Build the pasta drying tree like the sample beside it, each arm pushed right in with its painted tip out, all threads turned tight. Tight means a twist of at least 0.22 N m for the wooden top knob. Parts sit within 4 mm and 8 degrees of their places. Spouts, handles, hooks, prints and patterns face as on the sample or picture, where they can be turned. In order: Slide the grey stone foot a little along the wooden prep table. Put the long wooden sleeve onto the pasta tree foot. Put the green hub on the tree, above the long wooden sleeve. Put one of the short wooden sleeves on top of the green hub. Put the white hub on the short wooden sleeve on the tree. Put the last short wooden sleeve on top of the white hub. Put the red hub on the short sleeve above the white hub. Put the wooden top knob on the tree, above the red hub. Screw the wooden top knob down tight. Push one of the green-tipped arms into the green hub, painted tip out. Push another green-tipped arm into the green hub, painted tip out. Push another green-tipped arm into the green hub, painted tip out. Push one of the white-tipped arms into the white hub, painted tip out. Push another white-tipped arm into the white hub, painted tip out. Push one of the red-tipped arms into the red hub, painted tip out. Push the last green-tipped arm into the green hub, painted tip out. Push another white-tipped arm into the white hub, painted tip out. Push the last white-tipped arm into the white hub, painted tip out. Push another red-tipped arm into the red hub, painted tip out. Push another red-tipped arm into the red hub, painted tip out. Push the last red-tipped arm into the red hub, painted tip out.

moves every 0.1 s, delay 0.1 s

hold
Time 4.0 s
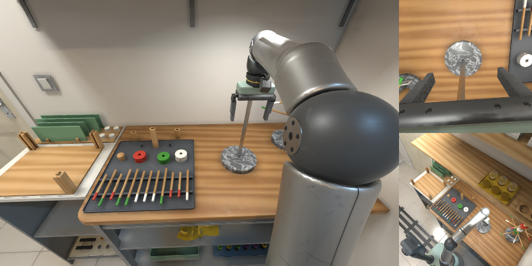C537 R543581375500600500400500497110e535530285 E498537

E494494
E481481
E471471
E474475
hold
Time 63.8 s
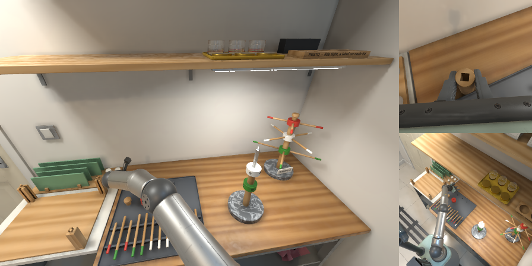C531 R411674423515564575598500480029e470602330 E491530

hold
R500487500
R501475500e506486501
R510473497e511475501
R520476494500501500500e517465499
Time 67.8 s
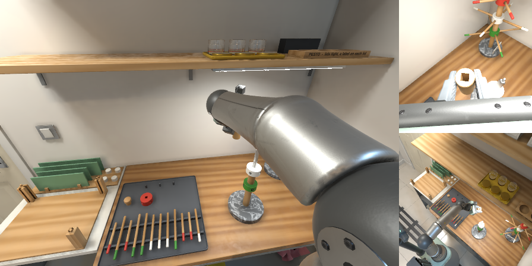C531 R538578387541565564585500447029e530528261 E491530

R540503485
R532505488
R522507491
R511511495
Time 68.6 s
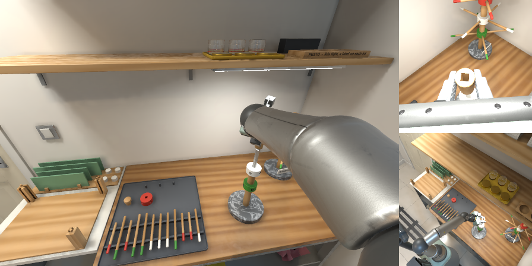C531 R557584380540564566586500448029e530528253 E491530

R500508500
R500506500
hold
hold
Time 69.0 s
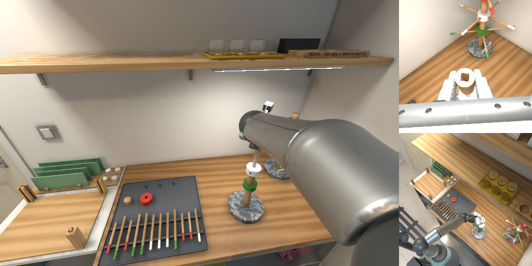C531 R556588380540564566586500448029e530528254 E491530

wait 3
R501499500
hold
hold
R500514500
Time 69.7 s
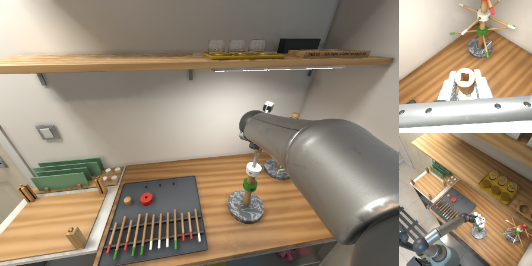C531 R557588380539564566586500448029e530528254 E491530

R500529500
R500538500
R500539500
R501531500
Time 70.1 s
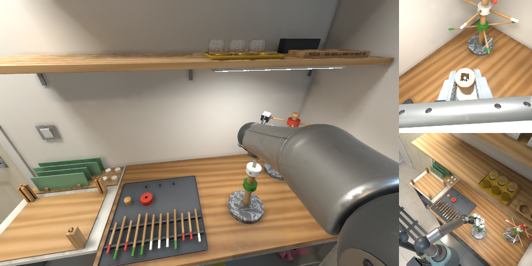C531 R557598380540564566586500448029e530528257 E491530

R500519499
R500508499
hold
R501500500
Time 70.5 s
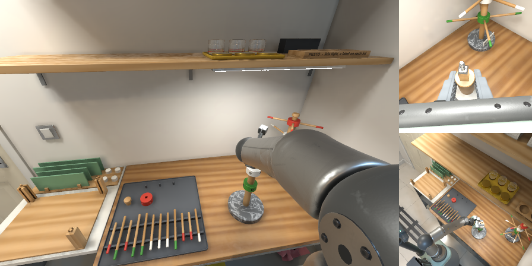C531 R557608380540564566586500448029e530528261 E491530

hold
R500500500500500500522
hold
hold
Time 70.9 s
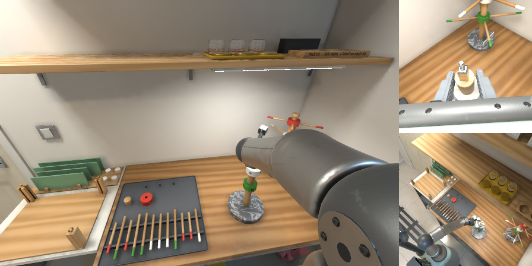C531 R557608380540564566586500448050e530528261 E491530

R500500500
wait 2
R494491491
R487483482
R478486480
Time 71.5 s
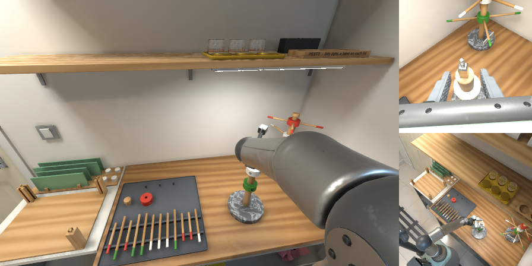C531 R555605377539564566586500448051e530528259 E491530

R469496485499501500500
R456508490
R445518493500501500527
R442526497500502500500
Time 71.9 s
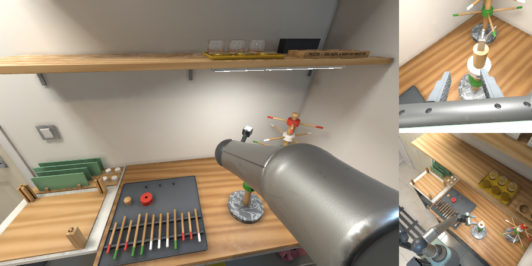C531 R535607371541564565585500447062e528528254 E491530

R443529500500503500500
R443530501500503500500
R443531502499503501500
R444532503500503501500
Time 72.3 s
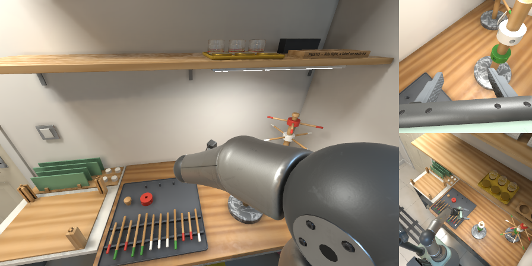C531 R509620371544565563582500443078e526529274 E491530

R445533504500502500500
R445533504500502500500e479521560
R445533505500503500500
R446533508500503500500
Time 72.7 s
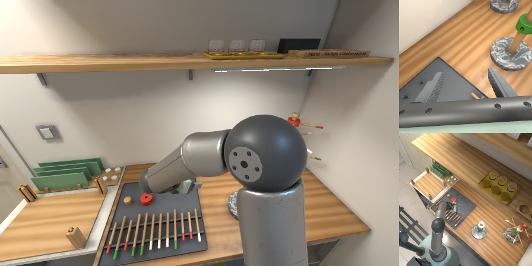C531 R488633372546564561580500440078e519535294 E491530

R445532509500502500500
R445532509500502501500
R445533509500503501500
R446533510500503500500
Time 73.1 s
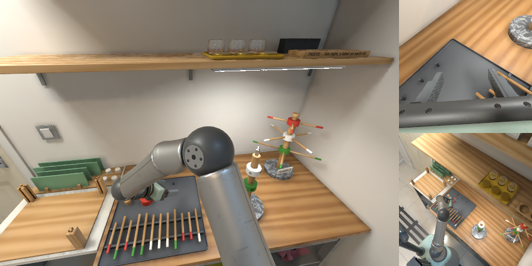C531 R460649377549565558577500436078e498555317 E491530

R447533510
R448533509501501500500e459548516
R450533509
R461527508
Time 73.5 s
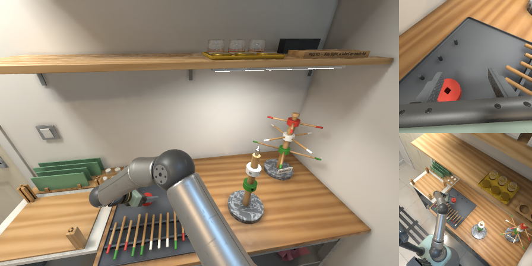C531 R439662380551564557575500434078e483571324 E491530

R474518506
R488509504
R497503502500500500500
hold
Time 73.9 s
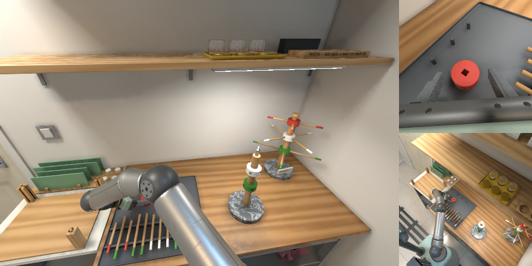C531 R430670382551564557575500434078e473585325 E491530

R500499500
R501501501
R504509505
R508518510
R510521512
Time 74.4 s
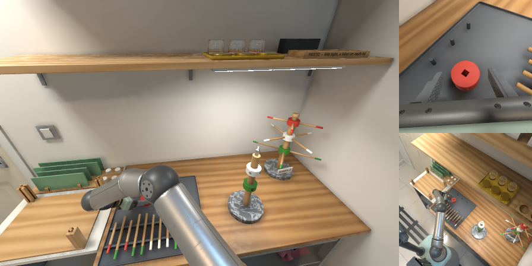C531 R431672384551564557575500434078e473587326 E491530

R509519510
R505511506
hold
hold
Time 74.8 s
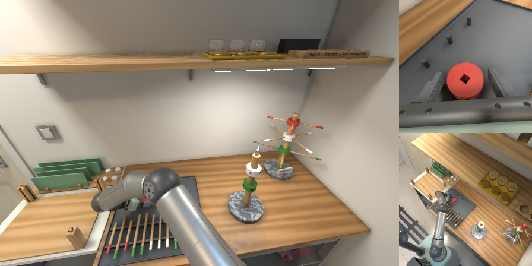C531 R434679387551564557575500434078e474589328 E491530

R500500500500500500460
R500500500500500500460
R500500500500500500460
R500500500500500500490
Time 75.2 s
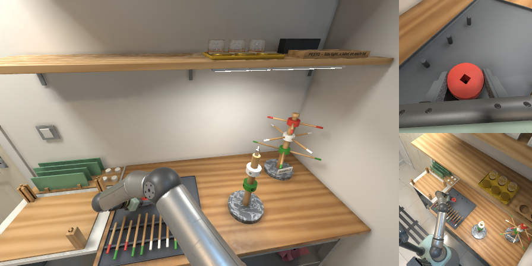C531 R434679388551564557575500434058e474589328 E491530

R500500500500500500490
R500500500500500500490
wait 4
R501489499
R504478499e510485500
R516471498500501501500
R530468498499503501500
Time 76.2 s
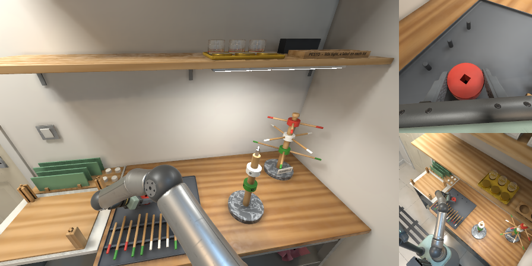C531 R435674387551564558575500434058e476586328 E491530

R540461496499506502500
R546458494498510502500
R549456493497513502500
R550456493497515503500
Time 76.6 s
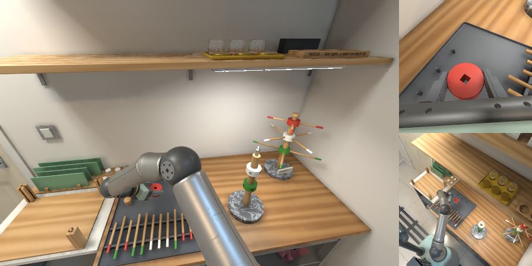C531 R451657386554566552569501428058e489568326 E491530

R550456493498516502500
R550456493498516501500e534472485
R550456493498516501500
R551455493499517500500
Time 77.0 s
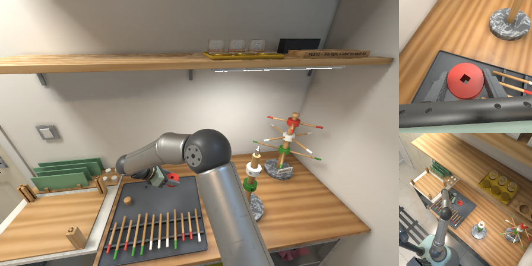C531 R476635382562570535548500412058e509550317 E491530

R550455493499517499500
R550456494499516498500
R550455494500516498500
R549455492501516497500
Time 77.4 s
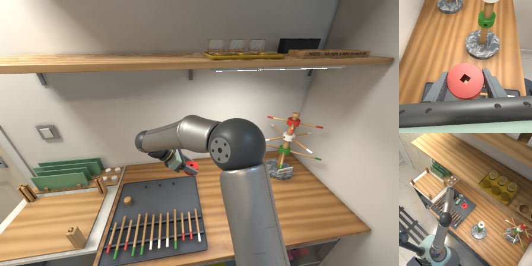C531 R499615379570570517525499403058e518542307 E491530

R548455492500515496500
R549455493500514496500
R549456494501511496500
R547459494501508497500
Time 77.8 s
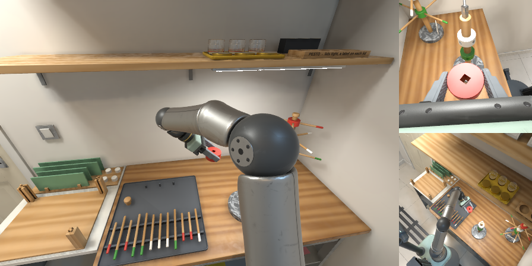C531 R521595375575566502503499400058e525536298 E491530

R537468495500505498500
R526478498
R513489500
hold
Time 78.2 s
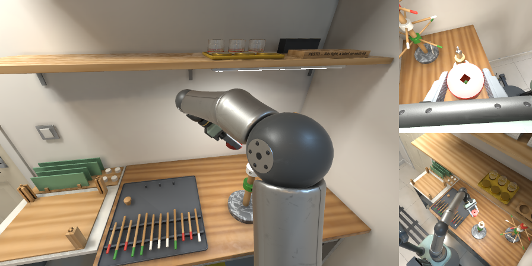C531 R535583374576564497497499400058e527534294 E491530

hold
hold
hold
hold
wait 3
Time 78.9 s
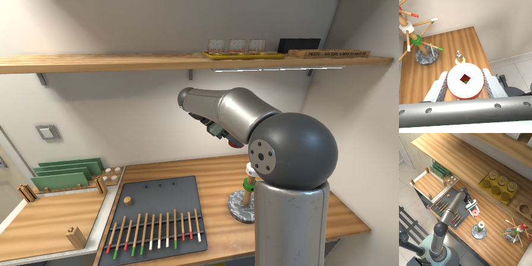C531 R536583374577564497497499400058e527534293 E491530

R514501502
R530501504
R541501505501501500500
R543502506
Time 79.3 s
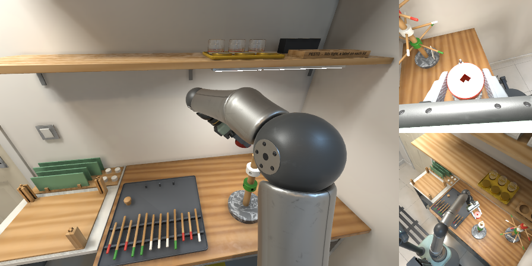C531 R544583375577564497497499400058e529534292 E491530

R535505505
R524507503
R511510502
R503513500
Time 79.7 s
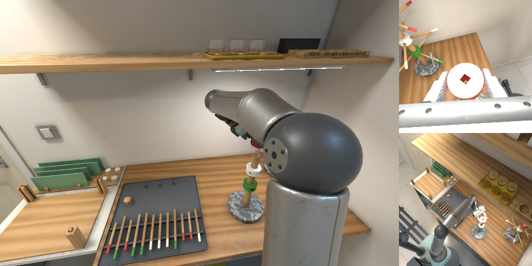C531 R558586377577564497496500400058e532533292 E491530

R500513500
R499512500
R499510500
R500508500
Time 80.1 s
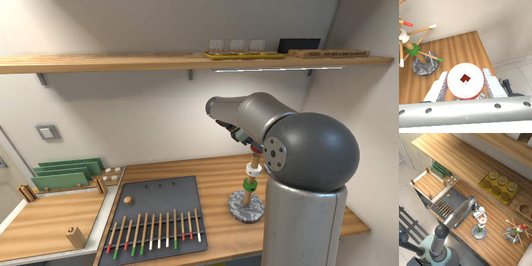C531 R558592377577564497496500400058e532534292 E491530

R500505500
Re504500502
hold
hold
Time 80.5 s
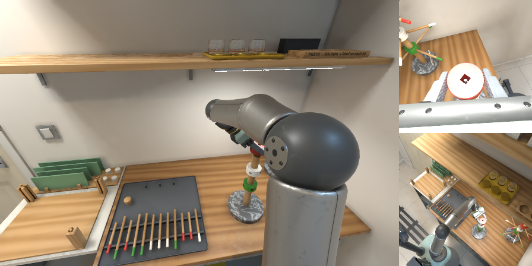C531 R558593377577564497496500400058e533534293 E491530

R500506500
R500512500
R500512500
R500509500
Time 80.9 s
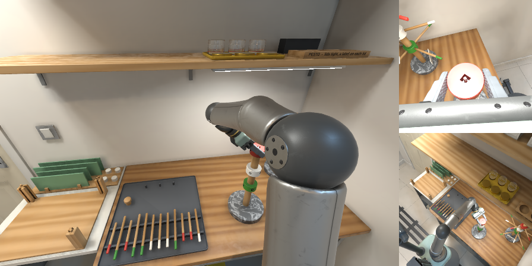C531 R558597377577564497496500400058e533534294 E491530

R500505500
hold
hold
R500500500500500500520
hold
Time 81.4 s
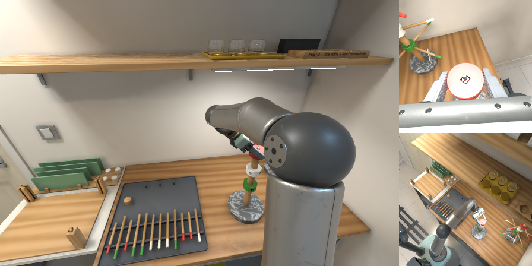C531 R558598377577564497496500400058e533535294 E491530

hold
hold
hold
hold
R490492500
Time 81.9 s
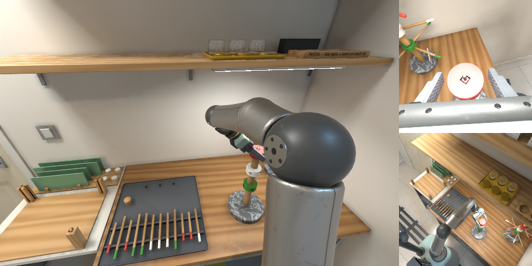C531 R558598377577564497496500400078e533534294 E491530

R480486501
R474492501
R470504501
R459516501500500503500
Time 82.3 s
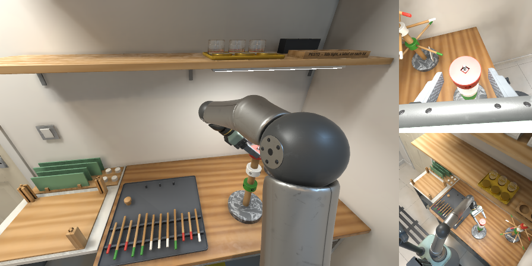C531 R549595377577564497496500400078e531535296 E491530

R448525501500500505477
R443529501501501508500
R441531502501501511500
R441532501501501512500
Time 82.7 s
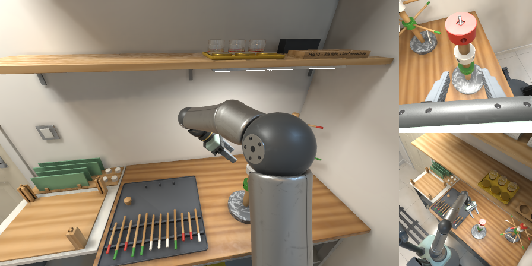C531 R526606378570571497496501400055e526539304 E491530

R440532502501501513500
R440531502501501513500
R440531502501501514500e489515520
R441532502501501514500e489516520
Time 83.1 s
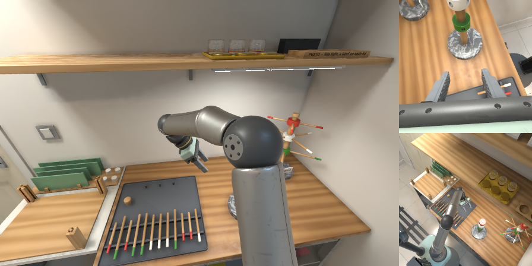C531 R499620379555583498494501400055e519545313 E491530

R442531503501501513500e486517519
R440531502501500513500e483518519
R440532502501501514500e483519518
R441532502501501514500e482521517
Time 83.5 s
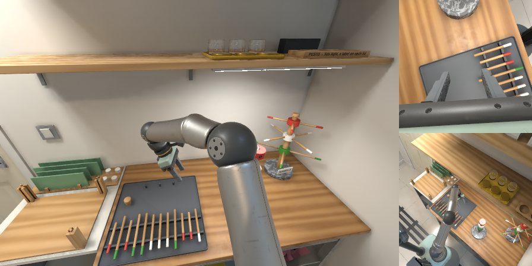C531 R472634379537593498492501400055e512554322 E491530

R441532502502501513500e481522516
R441531503502501513500
R441531503501501514500
R441532503501501513500
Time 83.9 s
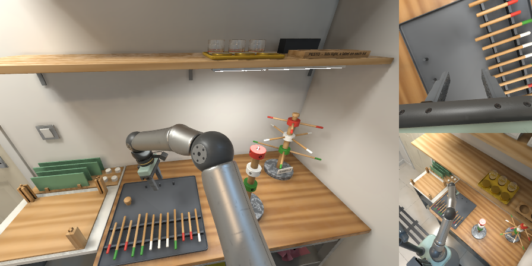C531 R449647380521598499490501400055e505562328 E491530

R441532502501501512500
R443531502501501510500
R447530503501500507500
R459525503
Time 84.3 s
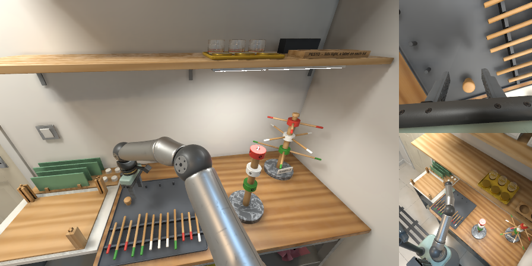C531 R423661381504600499488500401055e492576333 E491530

R473518502501500502500
R487509501
hold
hold
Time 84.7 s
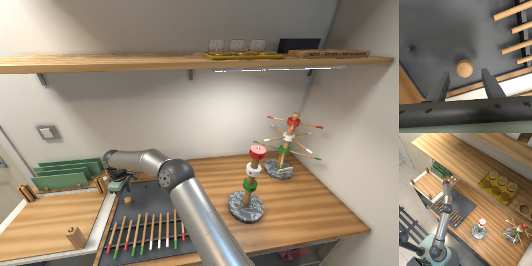C531 R410669381500600500488500401055e483587333 E491530

hold
hold
R500512501
R500524502
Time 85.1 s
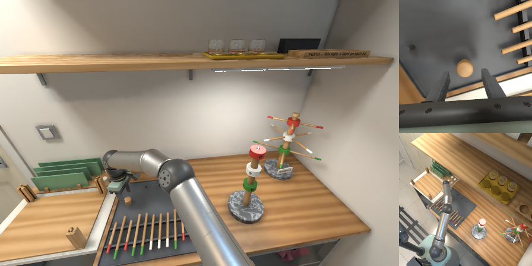C531 R410669381500600500488500401055e483586333 E491530

R500528501
R500524500
R500514500
hold
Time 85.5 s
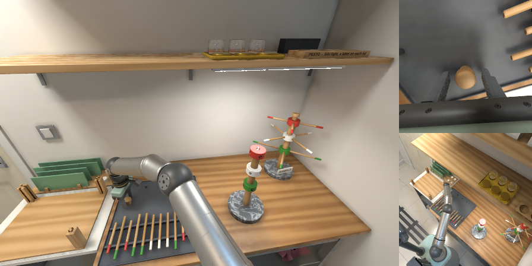C531 R410681382500600500488500401055e481592335 E491530

hold
R500499501500500500460
R500500501500500500460
R500500500500500500465
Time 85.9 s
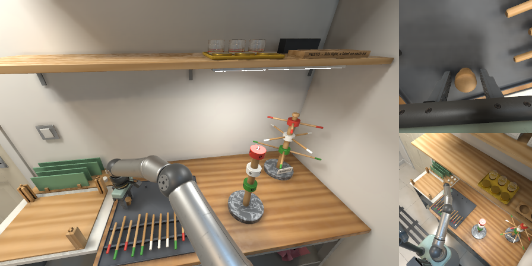C531 R410681382500600500488500401033e481592335 E491530

hold
hold
hold
R501490500
R505480500
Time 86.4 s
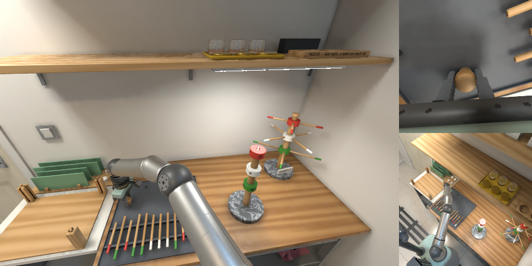C531 R410680382500600500488500401032e481592335 E491530

R519476501500499500500e520478503
R535475502
R548471502499497500500
R553467500499494500500
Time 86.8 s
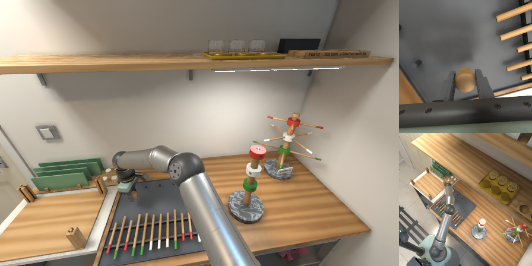C531 R421670382500600501490501400032e490582335 E491530

R555466500500492500500
R555465499500491499500
R554463498499490499500
R554462497499489500500
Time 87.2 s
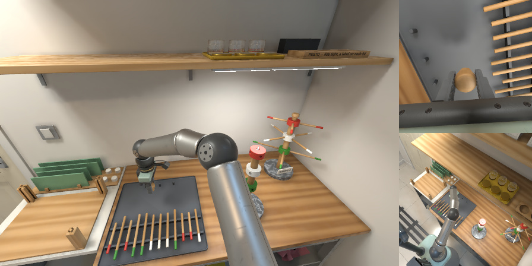C531 R445654382500600501503501400032e510564332 E491530

R553461495499488500500e542471478
R551460494500489499500e539474475
R550459494500489499500e534475470
R550457493499489500500
